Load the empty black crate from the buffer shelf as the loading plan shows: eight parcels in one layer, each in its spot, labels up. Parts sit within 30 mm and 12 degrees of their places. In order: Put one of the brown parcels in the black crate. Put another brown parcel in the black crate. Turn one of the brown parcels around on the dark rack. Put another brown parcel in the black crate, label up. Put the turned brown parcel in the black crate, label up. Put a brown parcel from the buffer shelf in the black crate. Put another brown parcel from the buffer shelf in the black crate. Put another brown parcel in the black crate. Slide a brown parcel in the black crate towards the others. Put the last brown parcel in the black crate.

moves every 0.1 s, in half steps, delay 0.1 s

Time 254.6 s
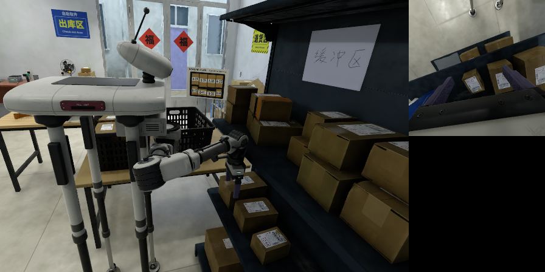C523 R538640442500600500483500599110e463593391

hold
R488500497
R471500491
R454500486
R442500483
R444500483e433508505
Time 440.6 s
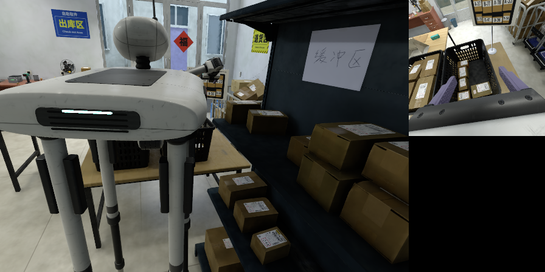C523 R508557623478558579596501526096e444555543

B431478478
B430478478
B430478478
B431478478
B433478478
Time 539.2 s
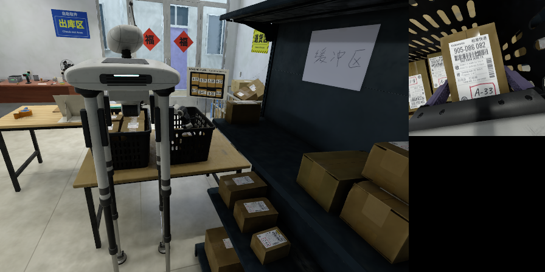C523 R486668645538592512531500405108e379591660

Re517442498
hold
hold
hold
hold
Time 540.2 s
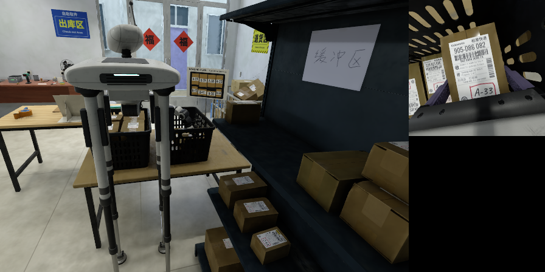C523 R489679645538592513531500405108e387591661

R500570500
R498568500
R498564498
R498550500
R498536500e511522496
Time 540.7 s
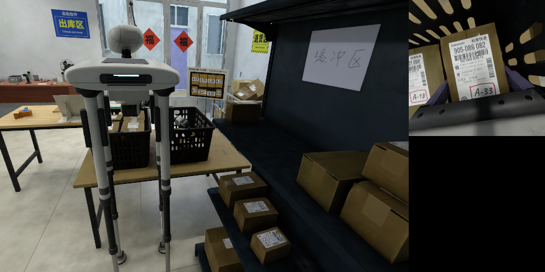C523 R490697645538592512530500405108e389604661

R498524500
R500516500
hold
hold
hold
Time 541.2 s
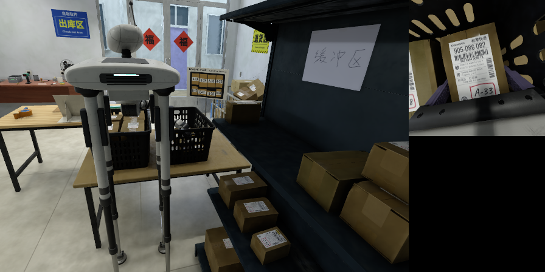C523 R490701645538592512531500405108e390607660

R500500498500500500510
hold
hold
hold
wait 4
R500482502
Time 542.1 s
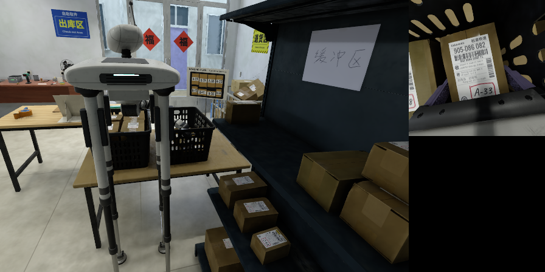C523 R490701645538592512530500405110e390607660

R500462502
R500448500
R500440500
R500432500e495446503
R500426498
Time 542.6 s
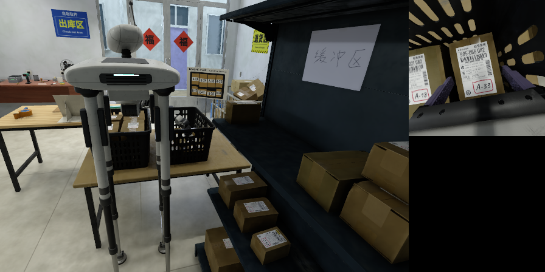C523 R489689645538592513531500405110e388597661

R500416498
R500404498
R500398500
R500398500
R500398500
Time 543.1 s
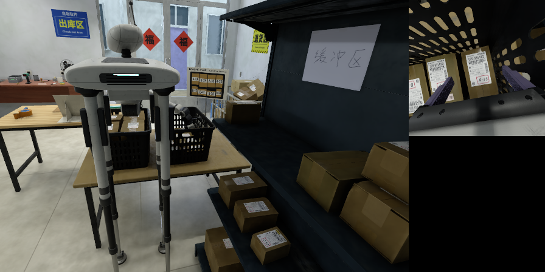C523 R489664645538592513531500405110e384581660

R500396500e485436486
R500396498e485438484
R500400498
R502418500
R500440500
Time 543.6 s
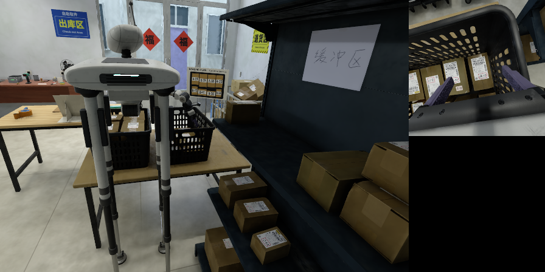C523 R489637645538592513531500405110e381566656

R500466500
hold
hold
hold
hold
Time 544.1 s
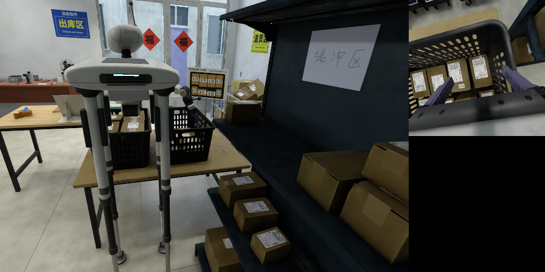C523 R489631645538592513531500405110e380564656

hold
hold
hold
hold
hold
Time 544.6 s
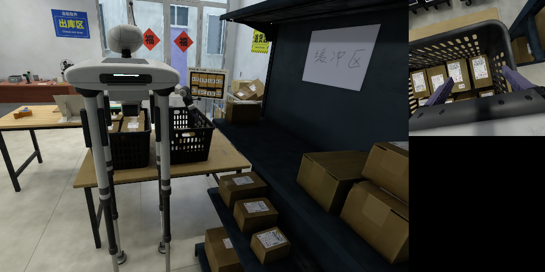C523 R489631645538592513531500405110e380564656

hold
hold
hold
hold
hold
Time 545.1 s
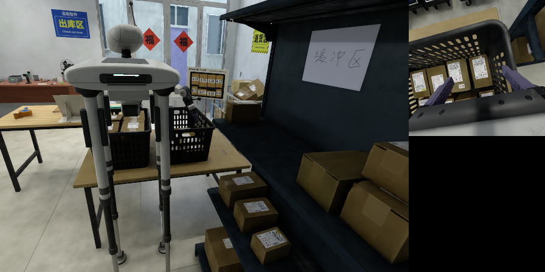C523 R489631645538592513531500405110e380564656

done
